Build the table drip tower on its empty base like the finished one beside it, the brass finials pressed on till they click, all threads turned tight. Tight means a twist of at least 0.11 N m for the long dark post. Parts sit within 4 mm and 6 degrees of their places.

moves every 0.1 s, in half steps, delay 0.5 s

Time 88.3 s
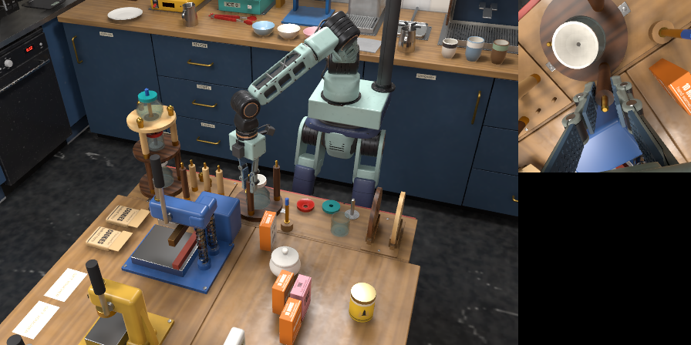C537 R486761575500600499575499434024e555658618

R500440500
R500420500
R498420500500492500500
R483434508502458500500
R463450513502422500503e470488519
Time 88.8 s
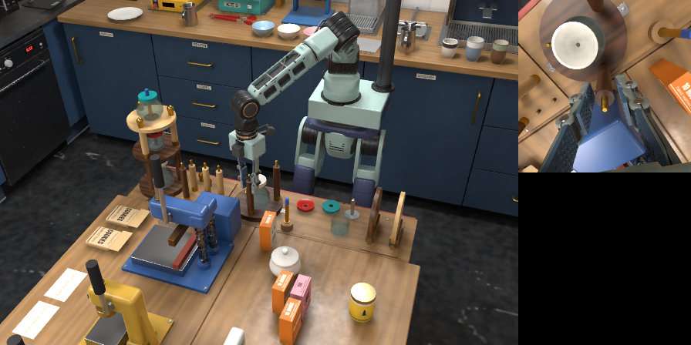C537 R486761575500600499575499434033e555658618

R444468521500398500500e454492520
R434480524500386500500e442496523
R428486529500382500500e436502524
R428492529500384500500e438506522
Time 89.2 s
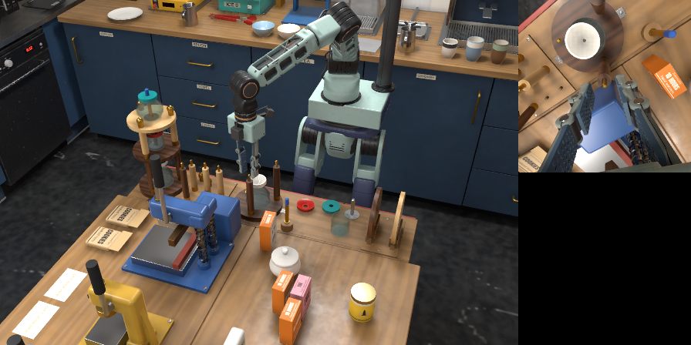C537 R485744575500600499579500439033e556653623

R426496527498382500500e438510522
R424498527498382500500
R426502529500382500500
R426504529500382502500
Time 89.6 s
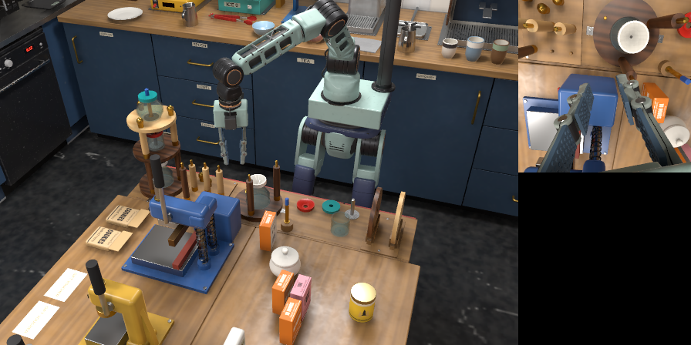C537 R473737580500600500599500512036e547651627

R428506527498384502500
R428510529500382500500
R428514529500382500500
R434520526498390500500
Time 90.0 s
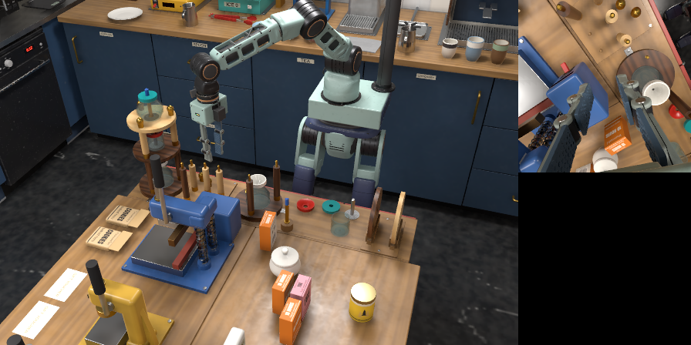C537 R457737587500600500554500584036e533653632

R448522521498408502500
R465522513500432502500
R484514503500462500500
hold
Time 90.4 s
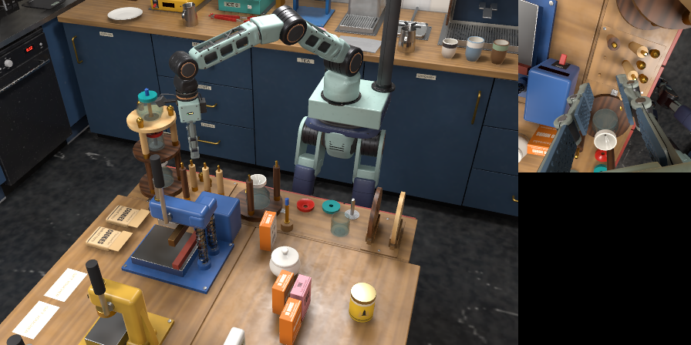C537 R439739594500600500459500591036e515662638

R500500500500498502500
hold
hold
R500528500
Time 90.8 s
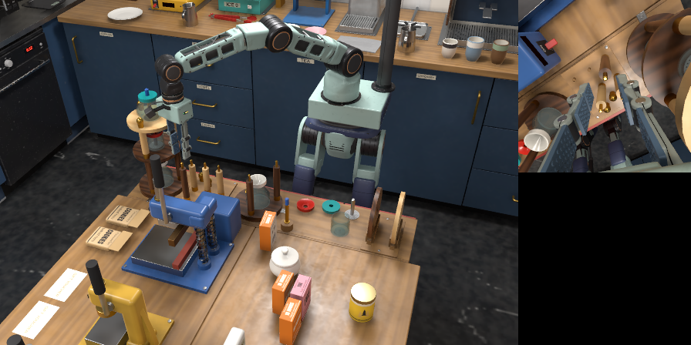C537 R431743597500600500420500560036e508667641

R500556500
R500570500
R500570498
R502564500
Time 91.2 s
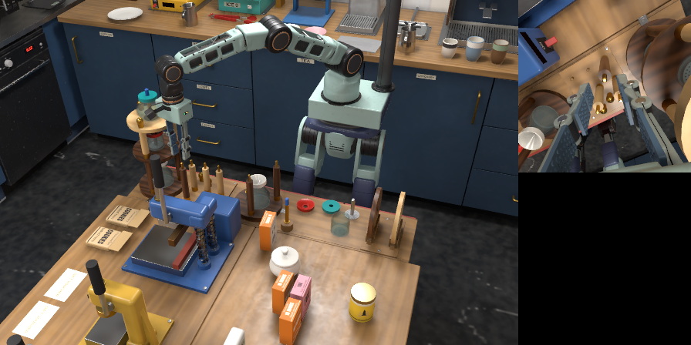C537 R431743597499600500419499558036e508668641

R502556500
R500532500
hold
R500500500
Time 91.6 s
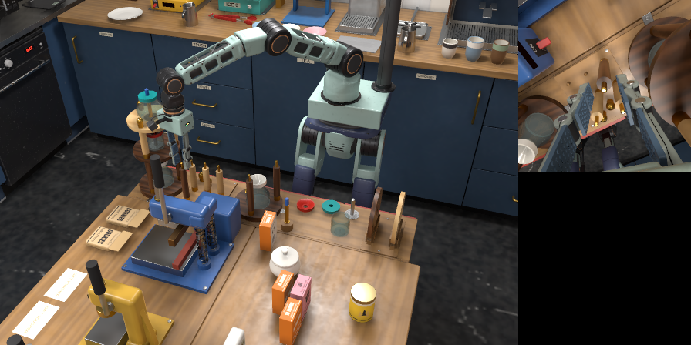C537 R431756597499600500419499558036e507671640

R500500500500500500476
hold
hold
hold
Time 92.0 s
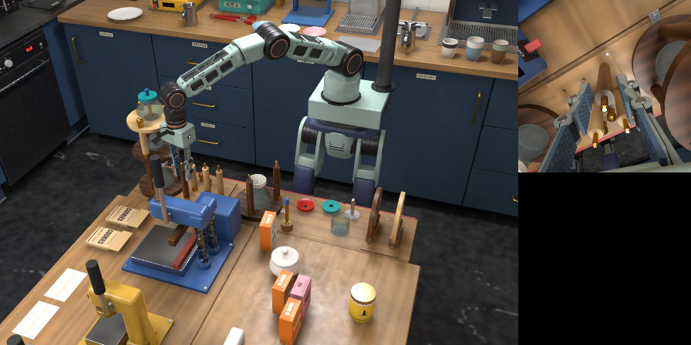C537 R431764597499600500419499558036e506673639

hold
hold
hold
hold
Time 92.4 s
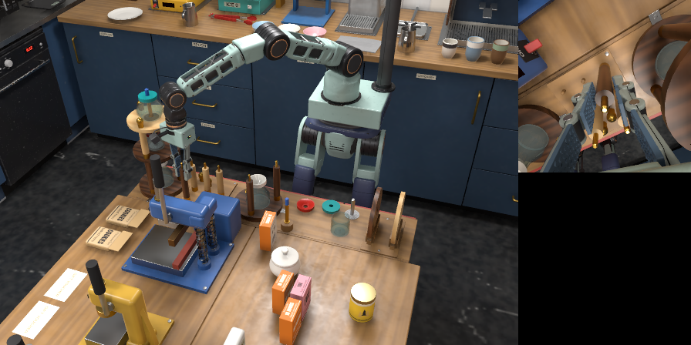C537 R431764597499600500419499558021e506673639

R500480500
R502460498500496500500
R511450493500474500500
R527452487500446500500
R545460484500416500500
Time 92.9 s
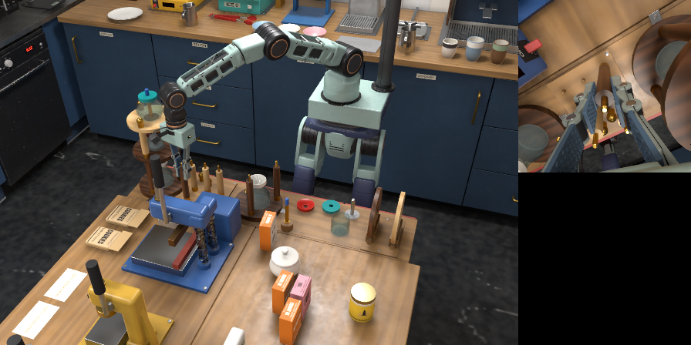C537 R431764597499600500419499558020e506673639

R560468480500394500500
R569478484500386500500
R571486489500386500500
R572492497502388498500
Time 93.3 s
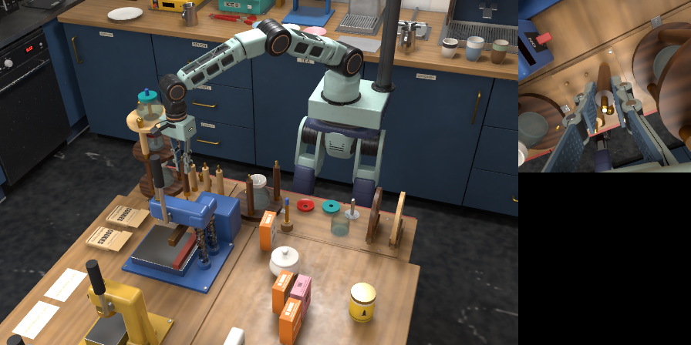C537 R433756596499600500412499547020e507670640

R572496501502386498500e530458523
R571502508500386500500
R572506516500386500500
R570508524500386498500
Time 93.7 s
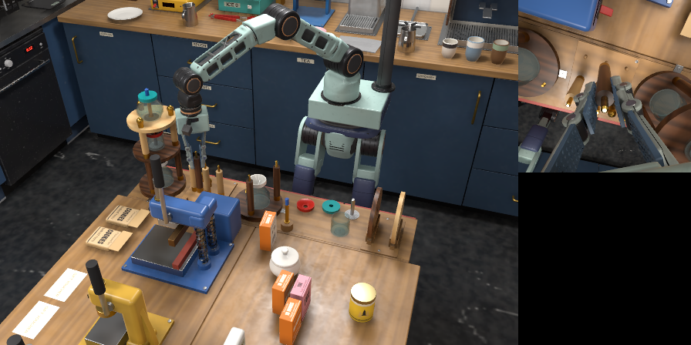C537 R446750592499600499404499470020e513659643

R569510528502384498500
R563516532500386500500
R557520533500392500500
R541522528502410498500
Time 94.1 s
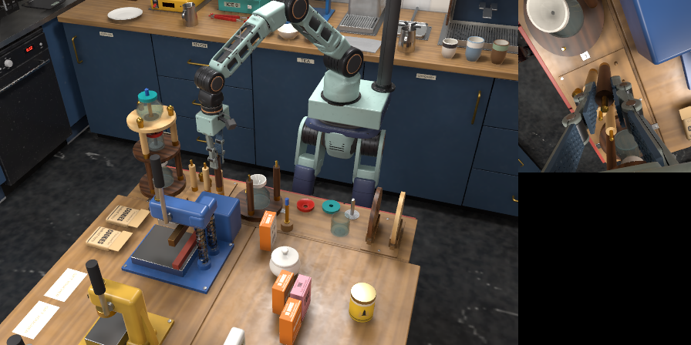C537 R464751594499600500470500405020e521646651

R524522518502436498500e484500526
R511514507500466498500e484504520
Re493502509
R502500502500498500500
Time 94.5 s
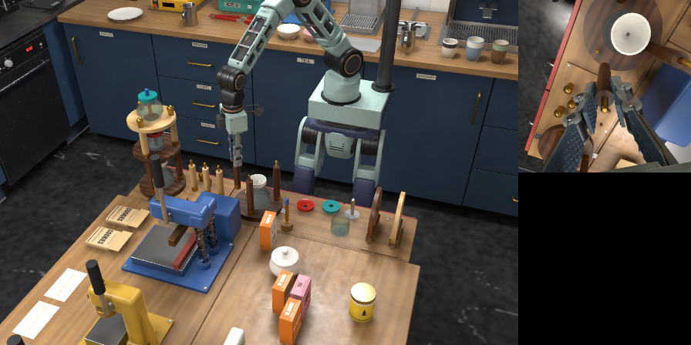C537 R476754599499600500543500410020e524641658

R500500500
R500500500
R500504500
R500508500e488506505
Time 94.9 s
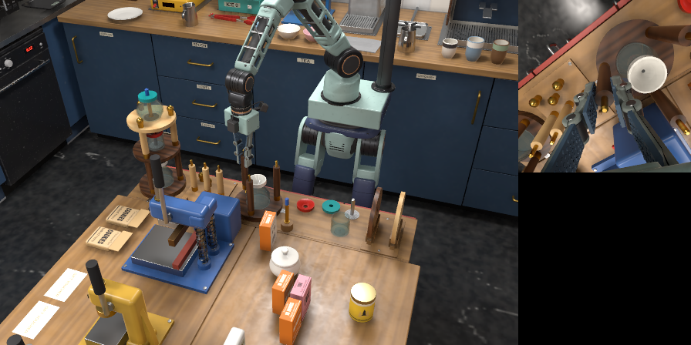C537 R481757603500600500575500434020e523640664

R500510500e485506507
R500508502e489506507
R500506500e490506505
R500508500e488506505
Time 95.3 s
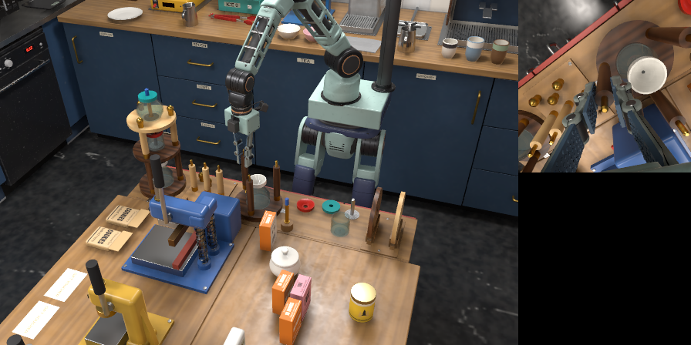C537 R481757603500600500576500435020e523640664

R500508498e488506505
R500508500e488506505
R500506500
R500508500
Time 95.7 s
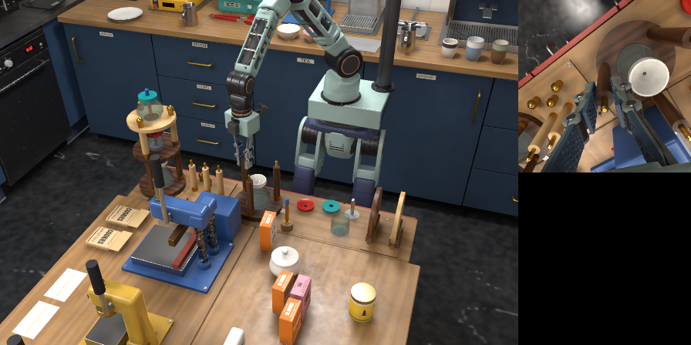C537 R481759603500600500576501434020e520641665

hold
R500500500
hold
hold
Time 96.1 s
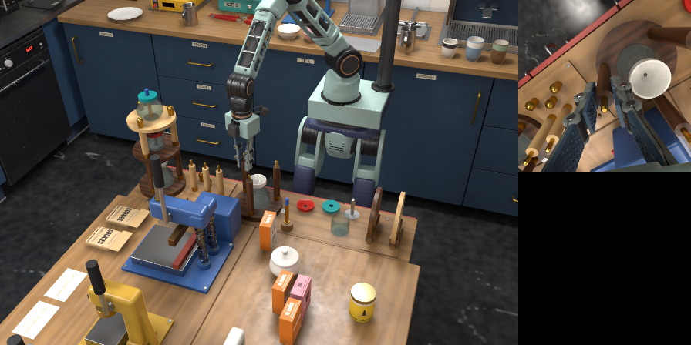C537 R481761603500600500576501434020e518642666

hold
hold
hold
R500500500500548500500
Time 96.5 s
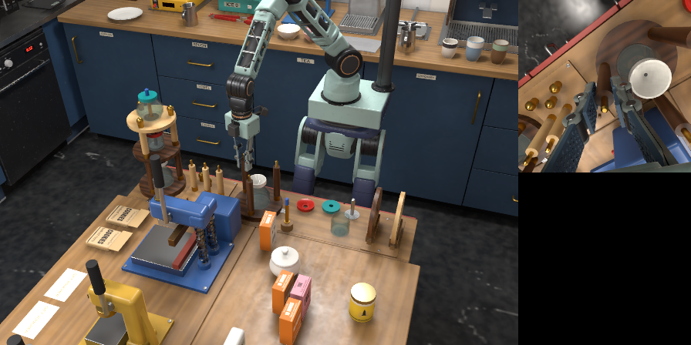C537 R481761603500600500576501434020e518642666

R500500500500596500500
R500500500500612500500
R500500500500614500500
R500500500500614500500
R500500498500614500500
R500500498500614500500
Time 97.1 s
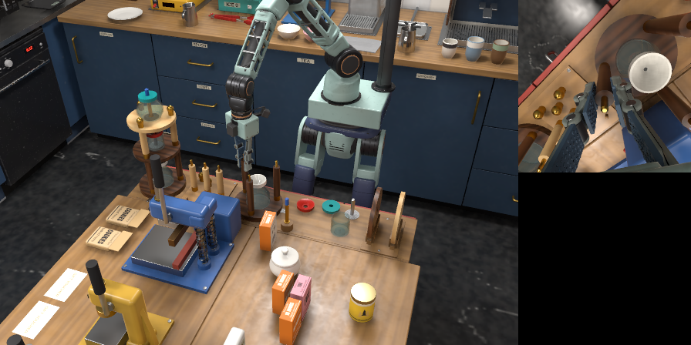C537 R481761603500600500557500418020e519642665

R500500498500614500500
R500500500500614500500
R500500500500614500500
R500500498500612500500
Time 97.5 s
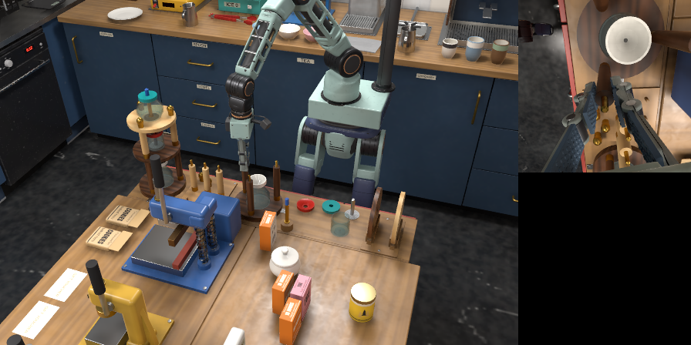C537 R481761603500600500475500403020e524640660

R500500498500616500500
R500500498500614500500
R500500500500614500500
R498500500500614500500
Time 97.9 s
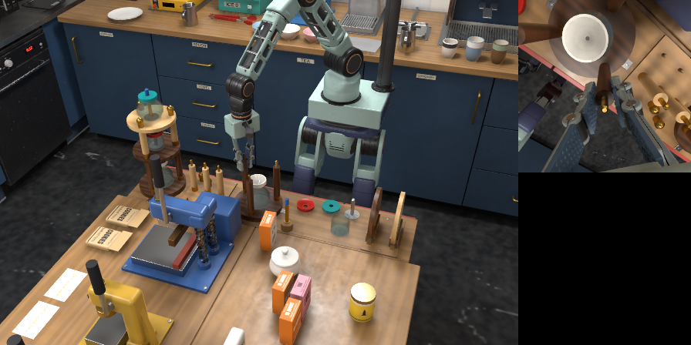C537 R481761603500600500411500455020e528639656

R498500500500614500500
R500500500500616500500
R500500500500614500500
R500500500500614500500
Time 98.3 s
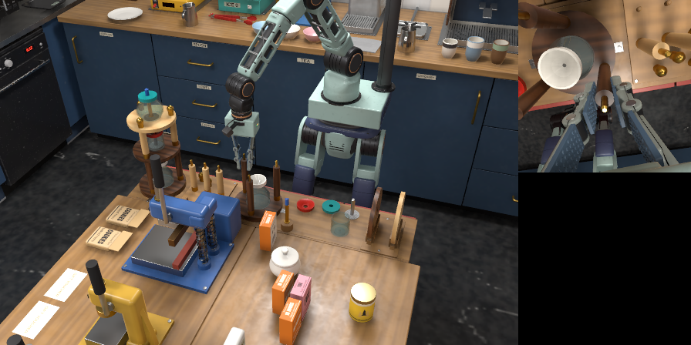C537 R481761603499600500408500539020e533639651

R500500500500614500500
R500500500500614500500
R500500500500614500500
R500500500500614500500
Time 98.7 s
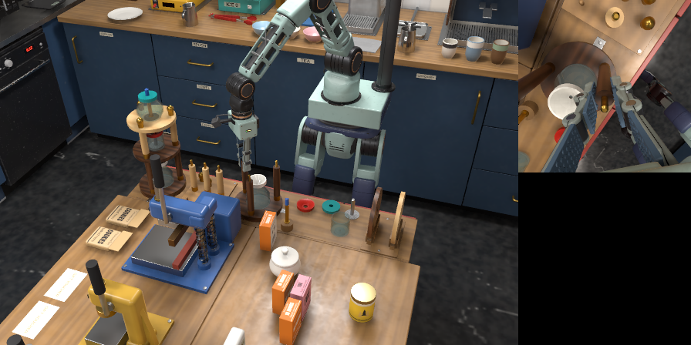C537 R481761603499600500469500595020e538640646

R500500500500614500500
R500500500500614500500
R500500500500614500500
R500500500500614500500
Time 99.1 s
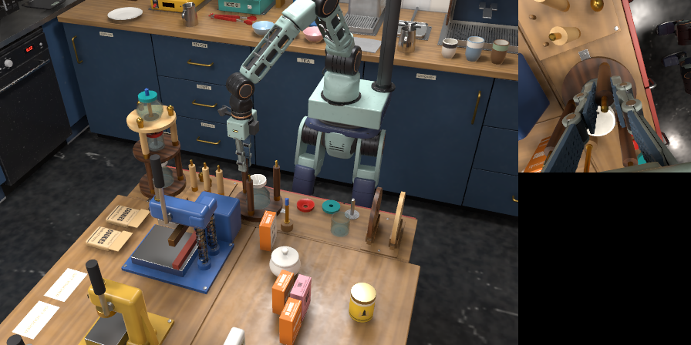C537 R481761602500600500552500585020e542641641

R500500500502616500500
R500500498502614500500
R500500498500606500500
R500500498500566500500
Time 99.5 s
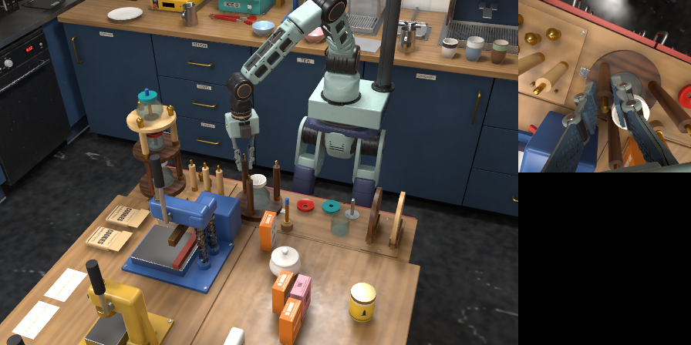C537 R481761602500600499600500506020e548644635

R500500498500524500500
hold
hold
R500500498500500500511
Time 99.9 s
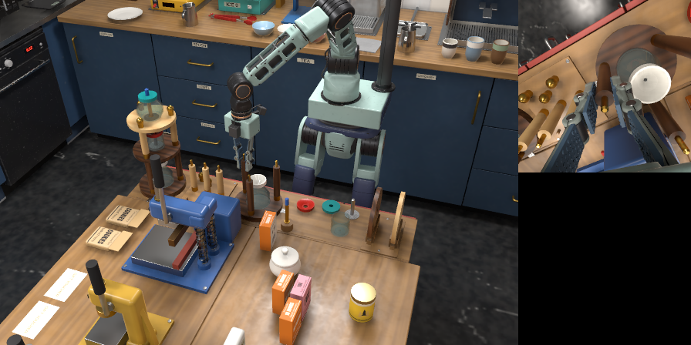C537 R481761602500600499577500436020e552646630

hold
hold
hold
R500500502500472500500
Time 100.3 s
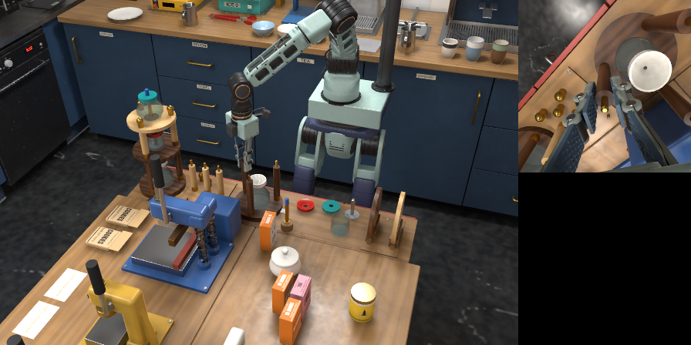C537 R481761602500600499563500422020e554648627

R500500502500424500500
R502500502500392500500
R500500500500384500500
R500500500500382500500
